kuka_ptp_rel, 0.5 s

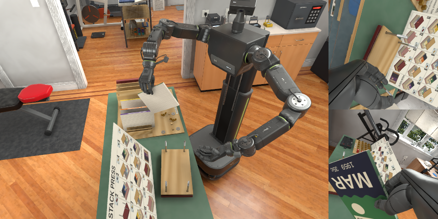R joints 108 16 -103 64 107 -49 18, 652 18 320, -5 18 -98, 85 53 5, 3, tips 13 31 105, 19 47 106, 4 47 105, -10 46 102, -23 42 91. L joints 54 70 -74 80 -20 29 -109, 609 344 166, 60 -77 22, -37 -2 93, 23, tips 13 -21 104, 17 -57 105, 3 -57 105, -11 -57 102, -23 -59 91. Torso joints 791. Base. Camera 1043 705 922, -41 -61 -68, -82 57 -2

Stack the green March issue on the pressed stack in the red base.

R: PTP_REL {A1 0.61, A2 4.44, A3 0.79, A4 8.57, A5 4.69, A6 2.52, A7 30.31}
R: GRIP(0.0)
L: PTP_REL {A1 -3.31, A2 0.63, A3 12.91, A4 9.67, A5 -2.24, A6 2.89, A7 -25.49}
L: GRIP(25.5)
L: SET_index({index_x 0.1, index_y -1.1, index_z 0.1})
L: SET_middle({middle_x 0.0, middle_y -1.0, middle_z 0.0})
L: SET_ring({ring_x 0.0, ring_y -1.1, ring_z 0.0})
L: SET_little({little_x 0.2, little_y -1.1, little_z 0.0})
